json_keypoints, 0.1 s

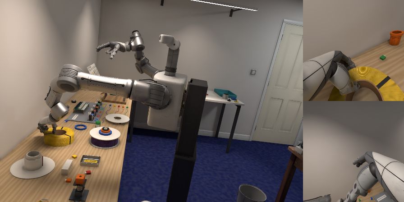R 509 -134 1368, 43 70 -57, 90 -37 23, 104, tips 9 -10 133, 26 112 135, 7 113 135, -11 43 72. L 738 88 849, 4 -34 -94, -99 -12 0, 39, tips 14 -23 134, 25 -79 135, 6 -78 135, -11 -47 60. Base. Camera -79 1259 1513, 16 -95 -27, -97 -21 14
{"right": {"points": [457.4, -217.9, 1436.7, 453.3, -111.3, 1354.0, 564.8, -156.6, 1382.5], "thumb": [8.7, -10.1, 133.0], "index": [25.8, 112.2, 134.9], "middle": [6.5, 112.7, 135.3], "ring": [-11.1, 43.2, 71.6]}, "left": {"points": [733.1, 128.7, 962.4, 708.5, 84.7, 849.5, 767.2, 92.1, 849.4], "thumb": [14.1, -23.1, 133.9], "index": [25.2, -79.2, 135.3], "middle": [6.3, -77.8, 134.9], "ring": [-10.7, -46.7, 60.3]}, "base": [0.0, 0.0, 0.000]}

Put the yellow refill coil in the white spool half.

{"right": {"points": [457.2, -218.0, 1436.7, 453.1, -111.4, 1353.9, 564.6, -156.6, 1382.6], "thumb": [8.8, -9.9, 133.1], "index": [25.9, 112.2, 134.9], "ring": [-11.1, 43.2, 71.5]}, "left": {"points": [738.3, 120.5, 960.4, 715.2, 79.2, 847.9, 759.5, 78.9, 847.7], "thumb": [17.1, -64.3, 117.9], "index": [23.2, -55.2, 129.3], "middle": [6.0, -57.0, 127.0], "ring": [-10.6, -46.7, 60.3]}, "base": [-0.1, 0.0, 0.000]}
